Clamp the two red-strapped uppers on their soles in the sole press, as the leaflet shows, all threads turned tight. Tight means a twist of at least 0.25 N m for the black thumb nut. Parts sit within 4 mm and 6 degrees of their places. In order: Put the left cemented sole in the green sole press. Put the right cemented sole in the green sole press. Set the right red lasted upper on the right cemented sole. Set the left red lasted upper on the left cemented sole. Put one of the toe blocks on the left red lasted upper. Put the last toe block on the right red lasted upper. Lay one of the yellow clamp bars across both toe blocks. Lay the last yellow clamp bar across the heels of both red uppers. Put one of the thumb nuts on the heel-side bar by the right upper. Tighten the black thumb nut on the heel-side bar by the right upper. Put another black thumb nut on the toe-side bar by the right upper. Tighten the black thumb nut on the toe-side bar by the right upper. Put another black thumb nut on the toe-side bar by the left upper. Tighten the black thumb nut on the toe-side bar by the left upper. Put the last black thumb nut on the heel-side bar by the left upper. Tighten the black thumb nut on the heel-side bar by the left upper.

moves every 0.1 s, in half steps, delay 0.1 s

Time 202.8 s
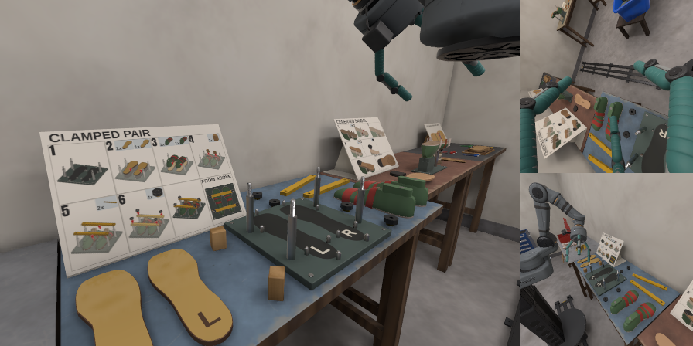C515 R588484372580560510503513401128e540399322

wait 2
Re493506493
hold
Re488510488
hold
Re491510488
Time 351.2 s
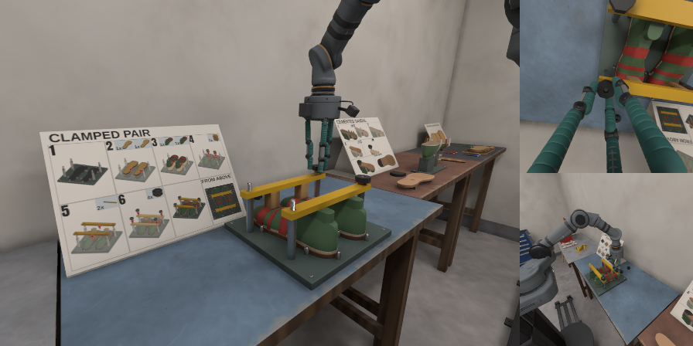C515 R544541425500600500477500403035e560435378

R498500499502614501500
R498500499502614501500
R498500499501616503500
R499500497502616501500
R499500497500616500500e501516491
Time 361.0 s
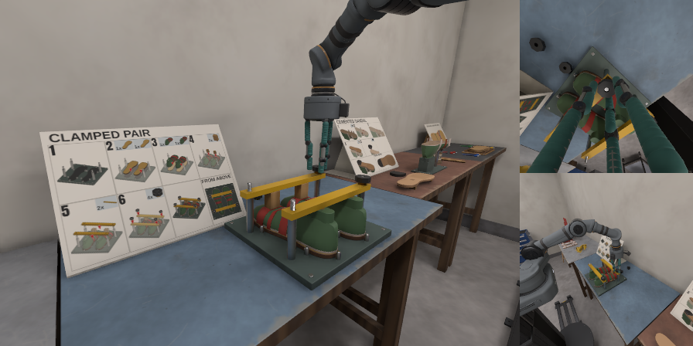C515 R543541425500600500584500555043e561446372

hold
hold
R502500501500472500500
R500500500500426500500
R500498500500394500500
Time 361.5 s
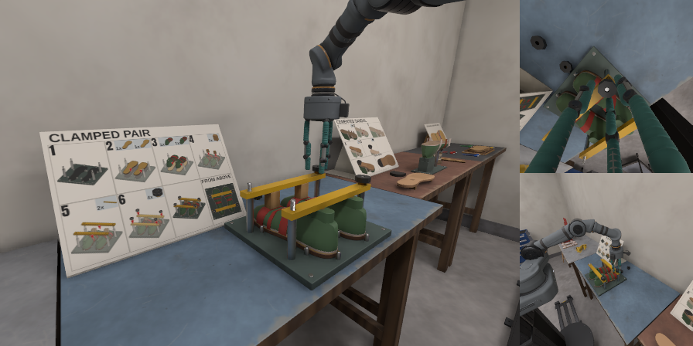C515 R543541425499600500574500567046e561445373

R501500498499384497500
R501500498501382498500e497492505
R500500500500382500500
R502500501500382500500
R500500500500382500500
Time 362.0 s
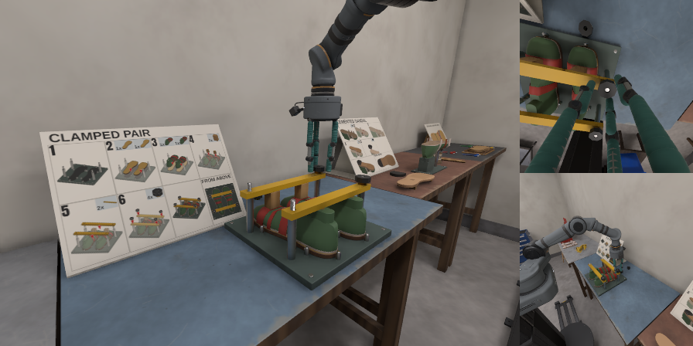C515 R543541425500600500474500596046e561441374

R497500501500382500500e499492506
R500498500498384499500
R501498498498384499500
R502498501500382500500
R502502501500382500500e501496503
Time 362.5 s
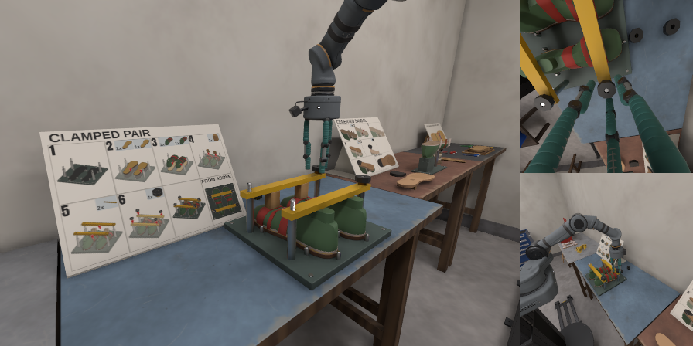C515 R543541425500600500402500519046e560438376

R500500500500384500500
R498500499498384499500
R498500499498382499500
R501500503500382500500
R502500501500384500500e500494507
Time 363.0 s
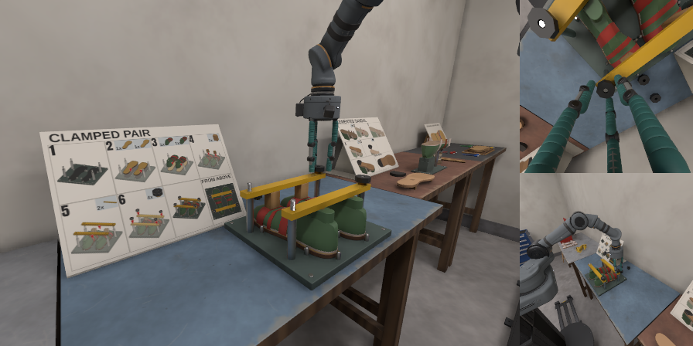C515 R543541425500600500440500420046e560435377

R501500498500384500500
R500498500500382500500
R500500500500408500500
R500500500498458499500
R500500500500490500500
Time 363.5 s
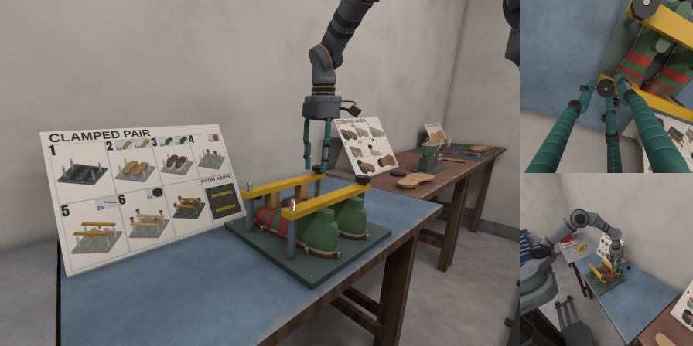C515 R544541425500600500531500405046e560433379

hold
hold
R500500500500502500482
hold
hold
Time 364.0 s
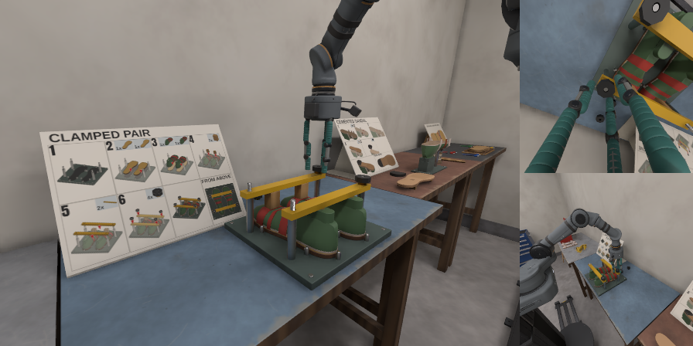C515 R544541425499600500532500405044e560433379

hold
hold
hold
hold
hold
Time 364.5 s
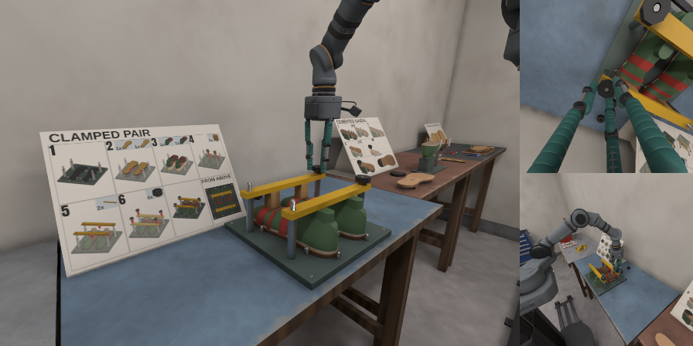C515 R544541425500600500532501405035e560433379

R497500498500526500500
R497500498500574500500e498512492
R497500498500606500500
R497500498500618500500
R497500498500618500500
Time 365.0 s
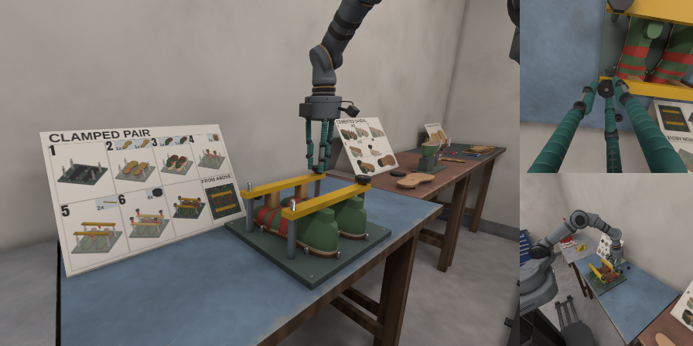C515 R544541425500600500475500403035e560435378

R497500498499618502500
R497500498499620502500e501514494
R496500500499620502500
R496500500502618501500
R497500501502618501500
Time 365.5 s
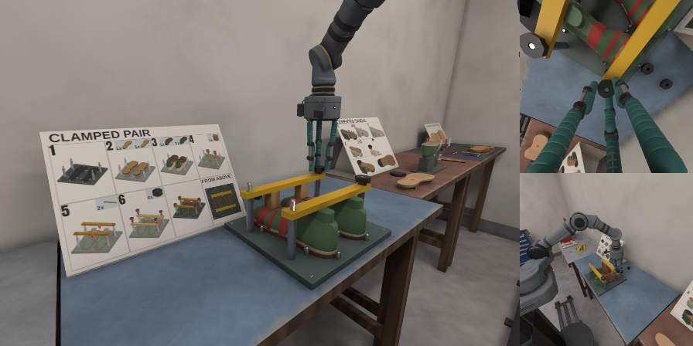C515 R544541425500600500402500481035e560438376

R497500501501618503500e504516490
R497500501502618501500
R498500499502618501500
R498500499502618501500
R498500499502618501500
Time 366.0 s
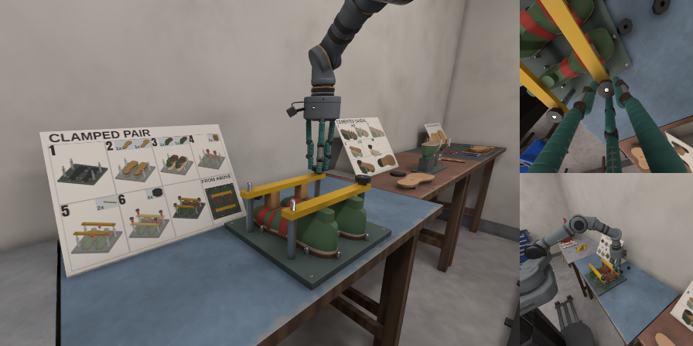C515 R544541425500600500440500580035e560441375

R500500500502618501500
R500500500502618501500
R500500500500618500500
R499500497500610500500e501516491
R499500497500596500500
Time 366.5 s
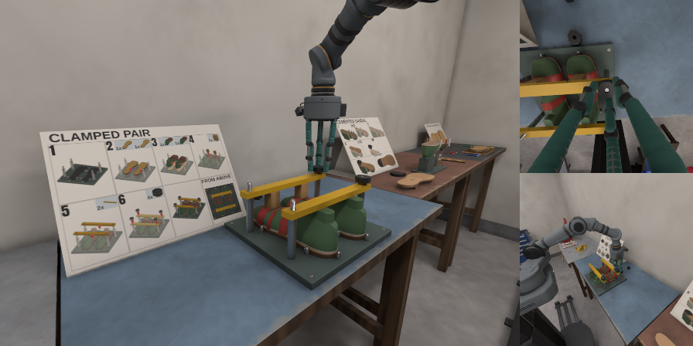C515 R543541425500600500545500590035e561444373

R499500497500580500500
R499500497500566500500
R499500497500548500500
hold
R499500497500510500500
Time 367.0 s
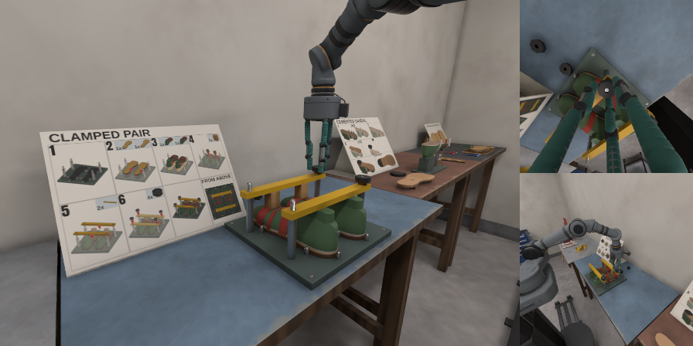C515 R543541425500600500586500550035e561446373

hold
hold
R499500497500504500513
hold
hold
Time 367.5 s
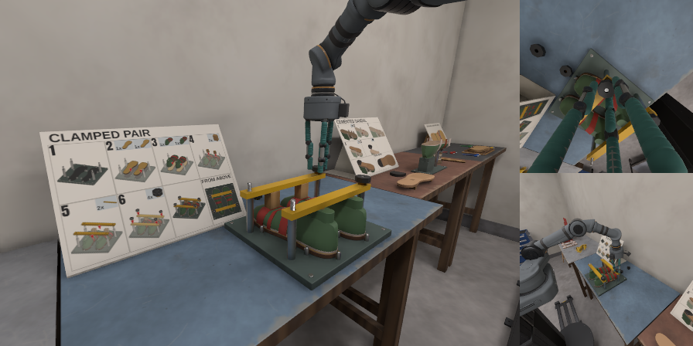C515 R543541425500600500587500549037e561446372

hold
hold
hold
hold
hold
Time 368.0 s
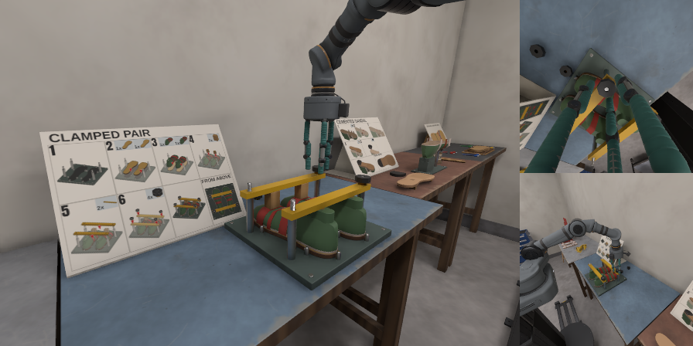C515 R543541425500600500588500548048e561446372

R500482500500500500503
R499464502500496500500
R493450503502482501500
R486446508502462501500
R472464516503430502500
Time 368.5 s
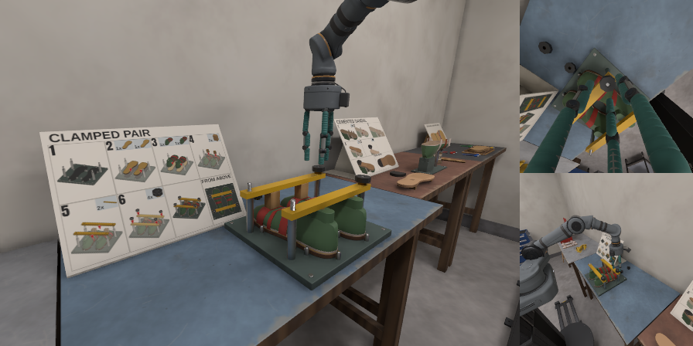C515 R542531426499600502580500560051e561440371

R462490524506404501500e486504508
R457504525509392501500
R455506524512388500500
R458510523513388498500
R458512523513388498500
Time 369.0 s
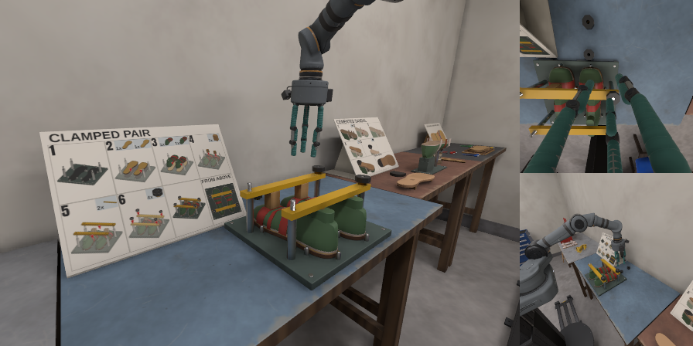C515 R531531432495600507494492600051e556441375

R457514525514388497500
R456514527517390496500
R457516525518390494500e484518511
R457520525519390493500
R457524525520390491500
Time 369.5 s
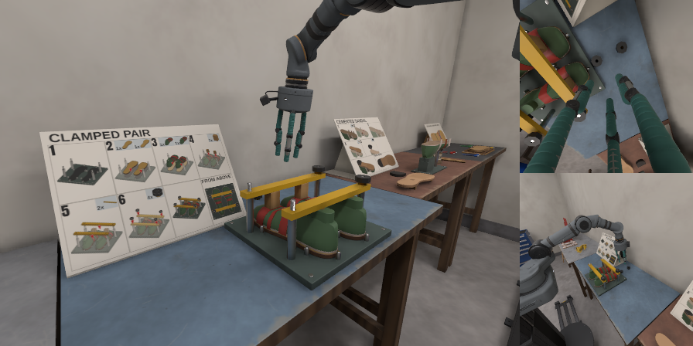C515 R519535439490599514410485542051e551444379

R458526526521390489500
R457530525522392488500
R457534525523392489500
R457542525523392486500e486534515
R459550524524394484500e484548514
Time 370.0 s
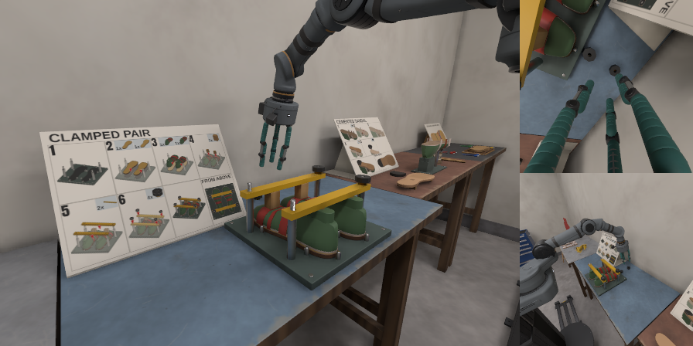C515 R507544446485597520418499442051e546451384

R461564521524406484500e482554515
R468572518522424488500
R481564512514452492500
R491544506507478497500
R497522501
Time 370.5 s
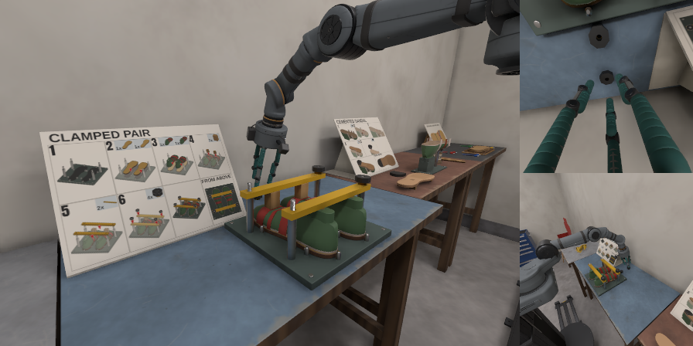C515 R500561450482595524466517408051e543464388

hold
hold
hold
hold
R498512503
R494526506499500502500
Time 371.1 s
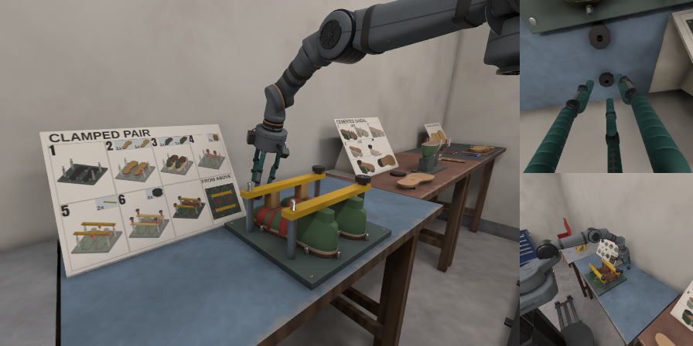C515 R500561450481595525466517408051e543465388

R495538509
R494540510
R493532507
R495522504
R498512503
